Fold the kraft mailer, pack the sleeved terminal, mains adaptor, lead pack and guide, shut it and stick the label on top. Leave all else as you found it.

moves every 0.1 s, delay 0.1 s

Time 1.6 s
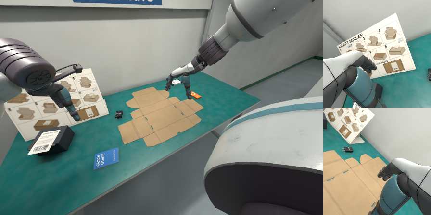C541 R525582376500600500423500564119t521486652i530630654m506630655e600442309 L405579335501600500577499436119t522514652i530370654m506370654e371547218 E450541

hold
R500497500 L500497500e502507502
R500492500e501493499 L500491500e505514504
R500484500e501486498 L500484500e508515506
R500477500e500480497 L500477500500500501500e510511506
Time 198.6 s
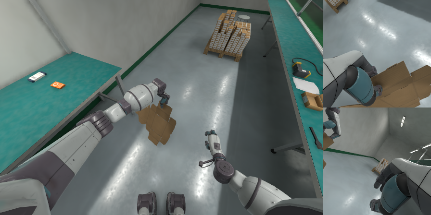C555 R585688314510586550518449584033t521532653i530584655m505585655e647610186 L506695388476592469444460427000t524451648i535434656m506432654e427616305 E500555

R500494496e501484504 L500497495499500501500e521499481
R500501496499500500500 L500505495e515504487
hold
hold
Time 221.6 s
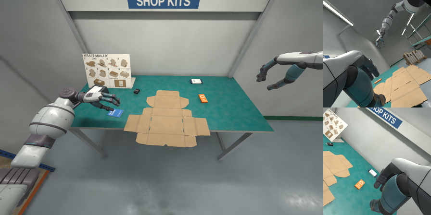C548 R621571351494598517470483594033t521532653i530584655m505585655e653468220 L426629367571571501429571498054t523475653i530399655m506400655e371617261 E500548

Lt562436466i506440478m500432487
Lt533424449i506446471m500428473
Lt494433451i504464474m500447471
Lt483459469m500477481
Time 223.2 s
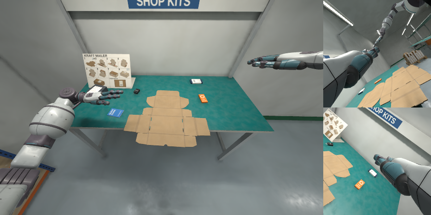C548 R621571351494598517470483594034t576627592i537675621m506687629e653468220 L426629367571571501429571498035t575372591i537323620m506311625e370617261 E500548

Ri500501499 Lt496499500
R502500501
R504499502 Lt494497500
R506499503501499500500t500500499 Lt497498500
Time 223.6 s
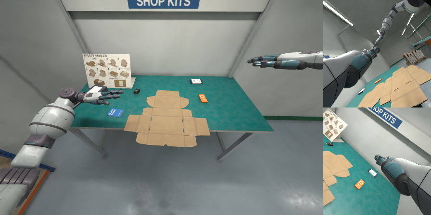C548 R621571352494598517470483594036t573628592i538677619m506690626e653468220 L426629367571571501429571498036t574373591i537323620m506311625e371617261 E500548

R507499504t501500500 Lt497499500
R509499504501499500500t499500500 Lt501501500
R511498505501499500500 Lt497499501
R513498506502499500500 Lt498499500
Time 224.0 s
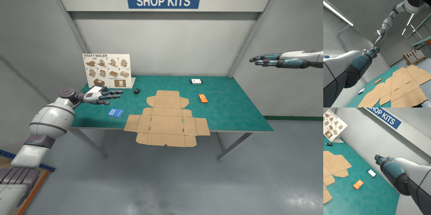C548 R625570354494598518468481593035t572628592i538677619m506690626e657474218 L426629367571571501429571498036t574373592i537323619m506311625e371617261 E500548

R514499506502498499500 Lt498499500
R516500507502498499500 Lt501500500
R517500507502498500500
R518500508502498500500e515529496
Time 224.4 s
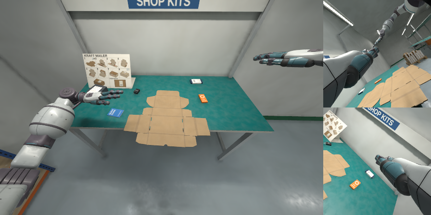C548 R631569356494598521466479592035t572628592i538677619m506690626e661481217 L426629367571571501429571498035t573372592i537323619m506311625e371617261 E500548

R519502508502498500500e514531498 Lt500501500
R520503509502498499500e514532499 Lt499499500
R520505509501498500500e514534500 Lt497499500
R520505510502498500500e513535501 Lt497498500
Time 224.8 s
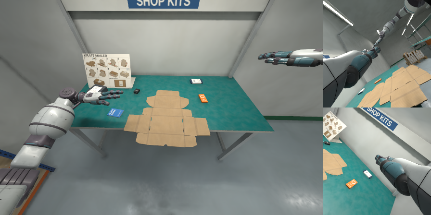C548 R639570360494597523463476590035t572628592i538677619m506690626e667494216 L426629367571571501429571498036t576373592i538323619m506311625e370617261 E500548

R521509510502497500500e512538503 Lt497499500
R521509510502497500500e511540504 Lt498499500
R520510511501497500500e510541506
R518513511501497500500e508541508
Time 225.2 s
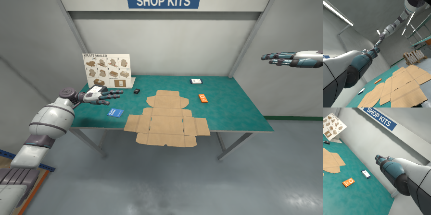C548 R648573364492596525460474588035t572628592i538677619m506690626e672510216 L426629367571571501429571498035t574372592i538323619m506311625e370617261 E500548

R517516512501497500500e507544510 Lt501500500
R515518512501496500500e505544512 Lt499500500
R514518513501496500500e503544514 Lt499500500
R511524513500495501500 Lt497499500
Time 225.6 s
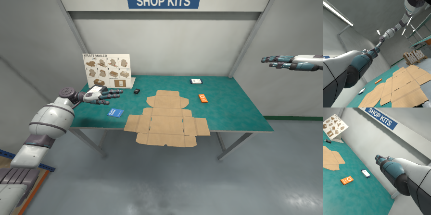C548 R655580369491596526455473585035t572628592i538677619m506690626e675528220 L426629367571571502429571498036t575373592i538323619m506311625e370616261 E500548

R508522515500495501500 Lt498499500
R505523515500495501500 Lt498499500
R501526515500495501500
R498527516500494502500
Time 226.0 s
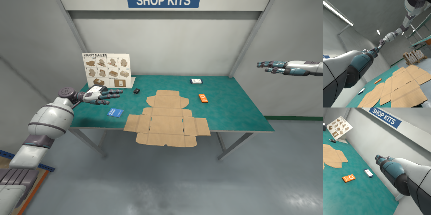C548 R658589374486596525449472581035t572628592i538677619m506690626e675547228 L426628367571571501429571498035t572372592i538323619m506311625e370617261 E500548

R495527517499493502500
R491528518499493502500
R487527518499493501500
R484527518499492502500
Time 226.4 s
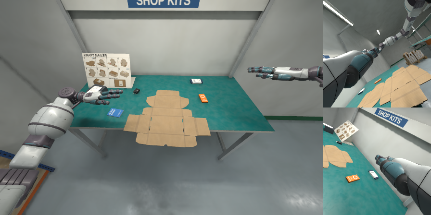C548 R654602382480595522442470576035t572628592i538677619m506690626e669568242 L426628367571571501429571498035t572372592i538323619m506311625e370617260 E500548

R481526518499492502500e481531531 L500500500
R478525518499492502500e479530531
R475523518499491502500e478526531
R473524517499491502500e478524531
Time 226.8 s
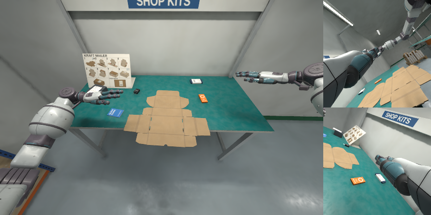C548 R646612389475595519435469569035t572628592i538677619m506690626e663579252 L426629367571571502429571498035t572372592i538323619m506311625e370617261 E500548

R472521517500491502500e477522530
R471519516499491502500e477519529
R470516515499491502500e476517528
R469515514499492502500e477515526
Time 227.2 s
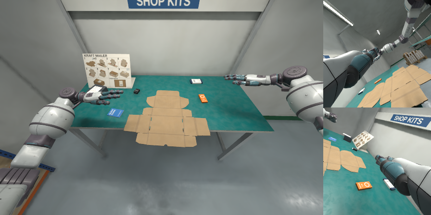C548 R634621395469594514427467560035t572628592i538677619m506690626e653588265 L426629367571571501429571498035t572372592i538323619m506311625e370617261 E500548

R469513513500492502500e478512525
R470513511500492502500e479510524
R470510510500492502500e479509523
R472509510499493502500e479507521
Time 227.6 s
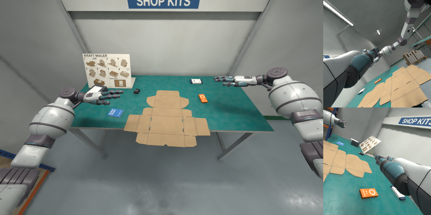C548 R621627400465593510421465551035t572628592i538677619m506690626e644594276 L426629367571571501429571498035t572372592i538323619m506311625e371617261 E500548

R474507509499493502500e481506520
R476506507500493502500e483505517
R478505506500494501500e485504514
R481503505500495501500e486502512
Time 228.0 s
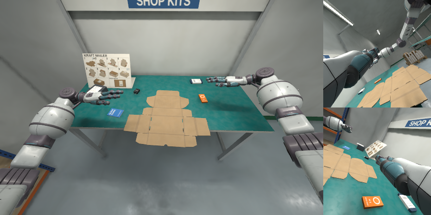C548 R610630404461592505418463543035t572628592i538677619m506690626e636596284 L426629367571571501429571498035t572372592i538323619m506311625e371617261 E500548

R484504504500496501500e488502510
R487503503500497501500e490502508
R490502503500498500500e493501506
R493500502500498500500e495501505
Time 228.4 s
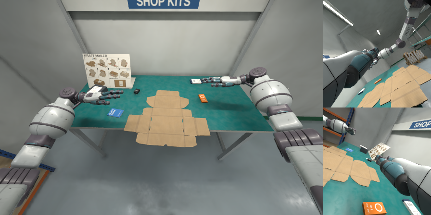C548 R603632406460591503416462538035t572628592i538677619m506690626e630598290 L426629367571571501429571498035t572372592i538323619m506311625e371617261 E500548

R496500501e498501503
Re499501501
hold
hold
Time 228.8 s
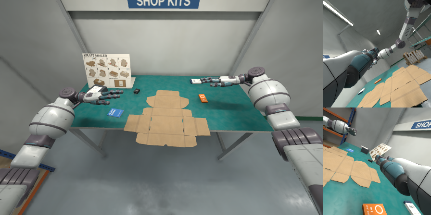C548 R602631406460591502415462537035t572628592i538677619m506690626e629598290 L426629367571571501429571498035t572372592i538323619m506311625e370617261 E500548

R500501499
R500504500 L502500498500498502500
R500513500 L509500493498493506500
R499522500 L518501484496488510500
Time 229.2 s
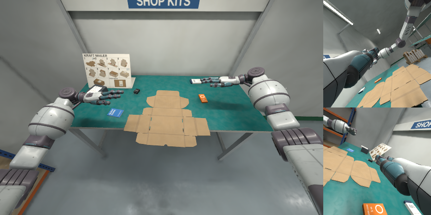C548 R602634406460591502415462537035t572628592i538677619m506690626e629598290 L428629366568573503427568494035t572372592i538323619m506311625e369617258 E500548

R499526499 L529503474495486511500
R500525500 L537505466496487510500e479495454
R500525500 L541507462497489508500e481494457
R499526501 L543509461497490507500
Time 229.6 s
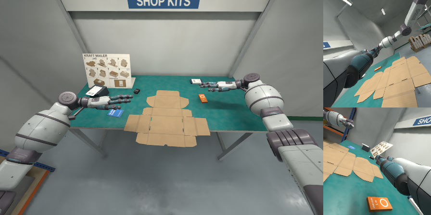C548 R602643406459591502415461537035t572628592i538677619m506690626e627601291 L439631356555583509420556478035t572372592i538323619m506311625e362616245 E500548

R499527501 L543511462497491506500
R499525501 L543510462498492506500
R499526500 L543511461498492505500
R499526500 L543511461498492505500
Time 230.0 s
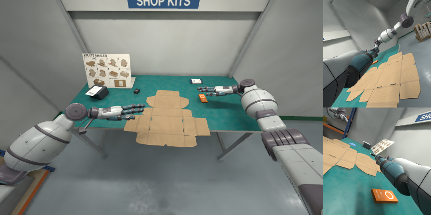C548 R601654406459591502416461537035t572628592i538677619m506690626e623603292 L456636340545589511418546465035t572372592i538323619m506311625e356612232 E500548

R500526500 L543513462497492505500
R499524501 L543513462497492506500
R498521501 L543514462497492506500
R497516501 L542514463498492506500e527533484
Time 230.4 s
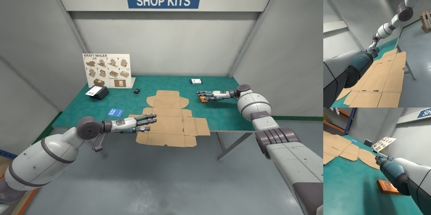C548 R601665406459591502416461537035t572628592i538677619m506690626e619604294 L473642324535593512419536453035t572372592i538323619m506311625e355612226 E500548

R497514500 L541517464497491507500e538542480
R496515500 L540519465497490508500e547546479
R496513500 L537523469497489509500e553546477
R495512500 L532530474496488510500e555543476
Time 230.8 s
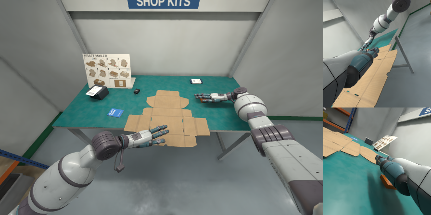C548 R599671406459591502415461537035t572628592i538677619m506690626e616604297 L490650309523597511423525441035t572372592i538323619m506311625e370629219 E500548

R495509501 L522534483496488510500
R495509501 L511537491497491508500
R494510500 L504537497499495505500
R495508500 L500530500
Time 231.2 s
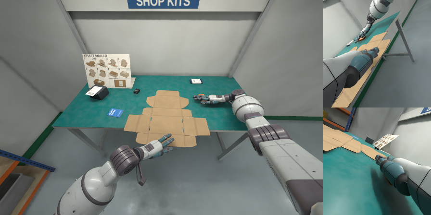C548 R597675406459591502415461537035t572628592i538677619m506690626e613605298 L497664303509599509431513429035t572372592i538323619m506311625e389643209 E500548

R497505500 L499517500
hold
Lm500501502
hold
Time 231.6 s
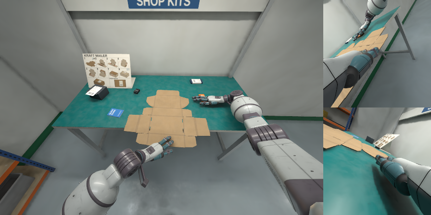C548 R596677406459591502415461537035t572628592i538677619m506690626e612605299 L497670303508599509431512428035t572372592i538323619m506310625e391643206 E500548

L500502500m501501501
L500508500
L500514500
L500516500
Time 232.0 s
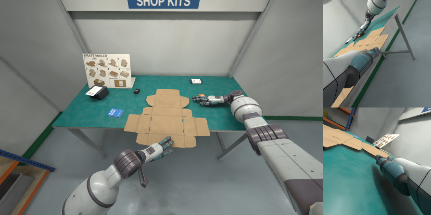C548 R596677406459591502415461537035t572628592i538677619m506690626e612605299 L497672303509599510431513428035t572372592i538323619m506310625e391643205 E500548

R494500500 L500514500m500501502
R473500501e500513489 L500508500m500502503
R453501502e496520486 L500503500
R444500503e491520488
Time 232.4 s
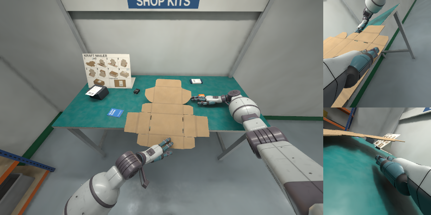C548 R589677406460591502415462537035t572628592i538677619m506690626e612607297 L497676303509599510431513428035t572372592i538323619m506310625e391643204 E500548

R444499504
R443499504 Lm501502503
R450501503 L503499502500499499500
R471501501 L511491507503495497500m501502502
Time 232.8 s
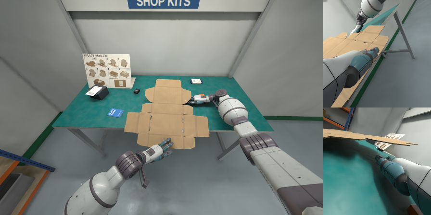C548 R566677408460592502415462537035t572628592i538677619m506690626e607615293 L497677303509599510431513428035t572372592i538323619m506310626e391643204 E500548

L520486516506492495500
R502499500 L526488528508491494500m500498497
L528494538508492494500m499499499
L528498544509492494500m499499499
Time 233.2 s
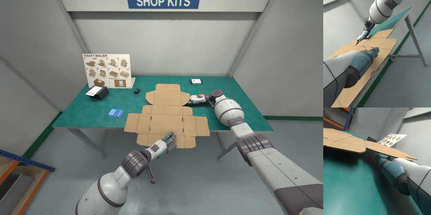C548 R561677408460591502415462537035t572628592i538677619m506690626e605617293 L506672312515597519441524423035t572372592i538323619m507311626e402648202 E500548

L526502544509493494500
L520508535507495495500
L512514525505497497500
L505521517
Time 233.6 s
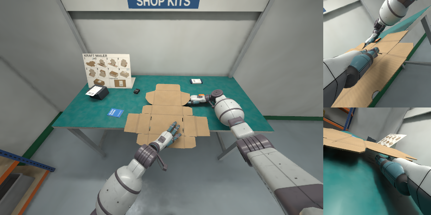C548 R561677408459591502415462537035t572628592i538677619m506690626e605617293 L516674328520593530450536421035t572372592i538323619m506310626e418654206 E500548

L501522511
L500514506
L500508502
Rt499501500
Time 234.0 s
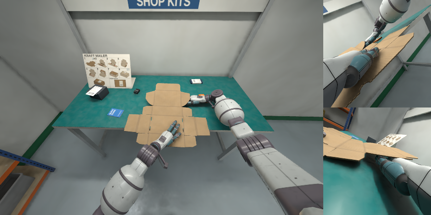C548 R561677408460591502415462537035t572628592i538677619m506690626e605617293 L517680333521592533451540422037t572372592i538321617m507308623e421655207 E500548

Lm499503504
Rt500501500 L500500502496499503500i500502503m499504504
Rt501500500i499500501 L500487509492499505500i499503503
Rt502499500 L500481514489499507500i499504504m498505505
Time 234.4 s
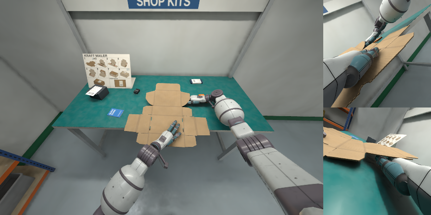C548 R561677408460591502415462537035t572628592i538677619m506690626e605617293 L517679333520592533451538422037t572372592i538321618m507308623e421655207 E500548

Rt502499500 L500493512491499505500m498504505
Rt500499500i500498502 L500510505i500499499m498504505
Rt499500500i500497503 L499519500
R496496499t499501500 L499520499
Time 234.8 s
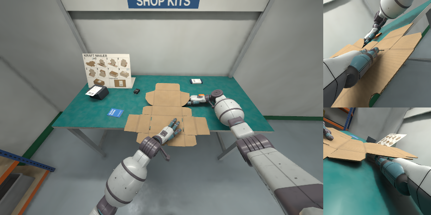C548 R561678408460591502415462537035t573627592i537676621m506690626e605617293 L517677336516595526450531419036t572372592i537322619m506309624e424656216 E500548

R486491497501497500500t499501499i501501498 L499517500496500502500
R477486495503494499500t499501499 Li501504504
R476480493504493499500t501500499i501503496 Li501505506
R480479489505492499500t501500499i500502498 Li502505506m500510511
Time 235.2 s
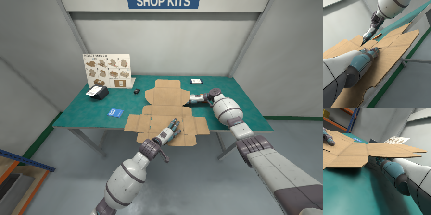C548 R554672406460592503413461530034t570629592i538677620m506690626e605619291 L517679337518594529451534420039t572372592i537319614m506306620e423656214 E500548

R486480484507489499500e511501493 Lm499511512
R491485482508488499500t504500499
R496492489505492499500i500499501 Li501506507m499513515
R499499496 Li501506508m499513515
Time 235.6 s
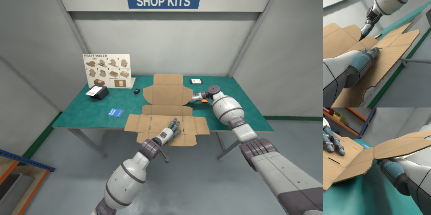C548 R550665401461592506409461515034t569629592i538678619m506690626e608619289 L517679337518594529451534420039t572372592i537319615m506306620e423656214 E500548

Rt505499499 Li501507508m499514516
Rt506498499 Li501507509m499513515
Li501508510m499515516
R501503498500499500500t506498500 Li501509510m499515516
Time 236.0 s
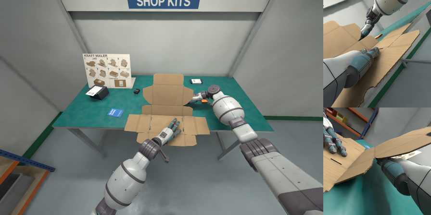C548 R550665400462592505409461514034t570629591i538677620m506690626e609619289 L517679337518594529451534420038t572372592i538320616m506307622e423656214 E500548

R500509491500497499500 Li501507508
R500512483501496498500t506498500 Lm499516516
R500505478501497498500t506498500 Li501508508m499516516
R501495477500498497500t507497500 L499512498m499517517
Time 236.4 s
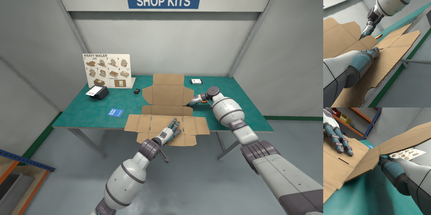C548 R550668395463593504408463511034t571629592i538677620m506690626e609620287 L517678337518594530451535420037t572372592i538321618m506308623e423656213 E500548

R501490476500499496500 Li501509509
R501491479500499496500 Lm499517517
R500495487t507498499 Li501509509
Li501509510m499518517
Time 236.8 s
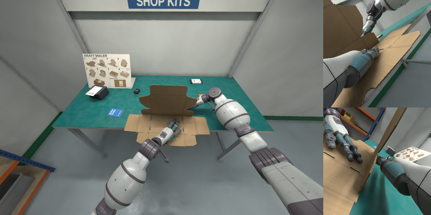C548 R550665386469595503406469511036t573628592i538677620m506690626e616622279 L517678337518594530451535420036t572372592i538322618m506309624e423656214 E500548

R500501500
Lm499518517
R501500498500499500500t504499499 Lm499518517
R502498490500500497500
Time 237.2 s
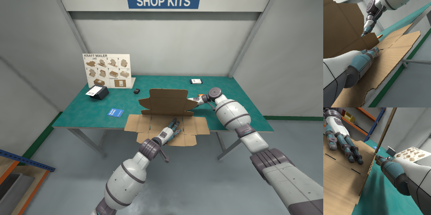C548 R550664386469595503406468511036t574627592i538677620m506690626e617622278 L517678337518594530451535420035t572372592i538323619m506310625e423656214 E500548

R502496483499500495500 Lm499518517
R502495479498500494500t505499498
R502495479496501493500
R502497480495502493500t504499499 Lm499518518
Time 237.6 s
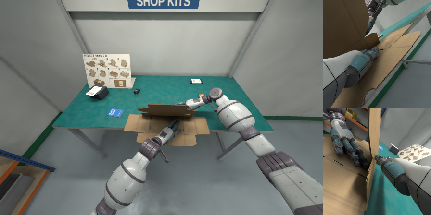C548 R551662378477597500403478514035t574628591i538677620m506690626e623621273 L517678337518594530451535420035t572372592i538323619m506310625e423656214 E500548

R501497480495502494500
R501498480495503495500 Lm499519518
R500498482496503496500t503498500 L499512498m499518517
R500500490497501497500t503498501 L500504500494499504500
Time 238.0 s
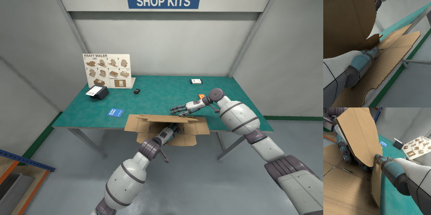C548 R552661370484599494403486519035t575628590i538677620m506690626e627620270 L517678337518594530451535420035t572372592i538323620m506310625e423656214 E500548

Rt501499501 L500499499495499503500m499518517
L500498494498500501500
Rt501499501 L498499484500501499500i501505505m499515513
R500500499t500499502 L494501468501503499500i500504504m500514512
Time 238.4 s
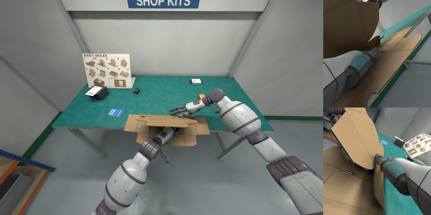C548 R552661368486599492403488520035t575628590i538677620m506690626e628619268 L518675336519593531452536420028t572372592i538329627m505317633e424656212 E500548

L487503457501506500500i500497497e468488468
Rt500499502 L477504455500512500500i499493492m502509507e454482469
L469504457500517499500i499492492m502506505e444476475
L466503460499519499500i499495495m503504503e439471481
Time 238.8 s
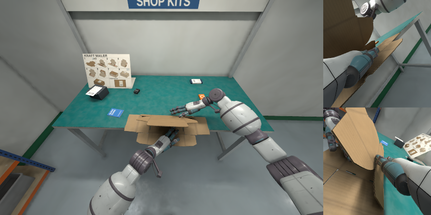C548 R552661368486599492403488520035t573628592i538677620m506690626e628619269 L511675320524592532443540428027t572372592i538326623m505322638e412652200 E500548

L467504463499519500500t501500500i500498498m502502501e439468490
L471503472499519500500m502499499e440468505
L474505478499519499500t501501501m500490491e436463523
L475505482499519499500t498500500m499488489e430455539
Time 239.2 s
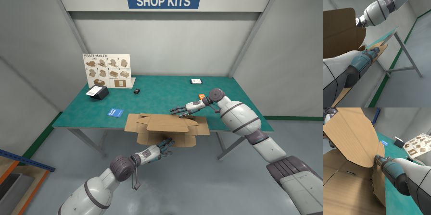C548 R552661368486599492403487520036t573628592i538677620m506690626e628619269 L499676306533591525427541446029t574372592i538323620m507323638e388639195 E500548

L475506482499519499500t499500500m499489489e431447547
L476510482499518499500e442448546
L478515485499515499500e459457538
L486532489499509500500
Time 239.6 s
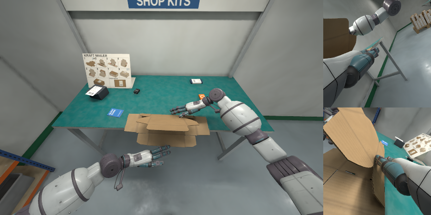C548 R552661368486599492403488520036t573627592i538677620m506690626e628619269 L489679298539591517416542467035t572372592i538323620m506311626e362620211 E500548

L494541493
Rt500499500 L500530496
Rt500500499 L499510499
Rt499500500
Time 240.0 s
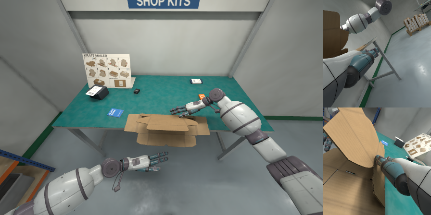C548 R552661368486599492403487520036t572628592i538677620m506690626e628619269 L487692296540591514414542471035t572372592i538323620m506311626e359617216 E500548

hold
R500501497500500499500t499500500
R499502488498502497500t499500500
R499504480497504495500
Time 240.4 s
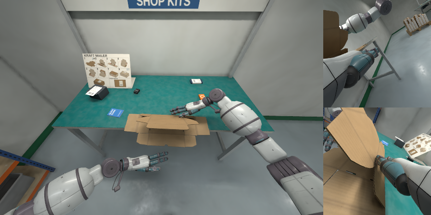C548 R552661367486599492403488520035t570628592i538677620m506690626e628619269 L486692296540591514414542471035t572372592i538323620m506311626e359617216 E500548

R499509478499502495500t502500500
R500514483503500497500t503499501
R500515490505498498500t502499502
R500513495505496497500t504497503
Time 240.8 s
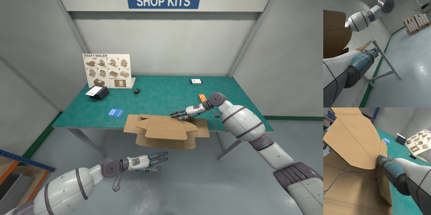C548 R552663361489599492403491524032t566632588i536679618m506690626e632619263 L486692296540591514414542471035t572372592i538323620m506311626e359617217 E500548

R500512497504496496500t507496504
R500510497t509495504i503498503
R500506497500499495500t510494505i504497503
R500501499498499496500t511493506i504497504
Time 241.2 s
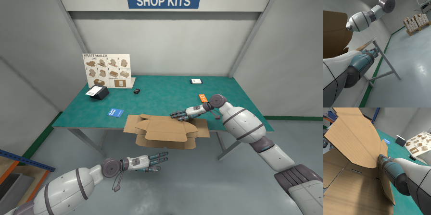C548 R552664360488599493403490523032t568632588i537678618m506690626e632620261 L486692296540591514414542471035t572372592i538323620m506311626e359617217 E500548

R500492510499499498500t507493506i501500500
R501490519500498500500t504494506i499501499
R501494525503497503500t501496505e492496518
R501499528506495506500t503497503
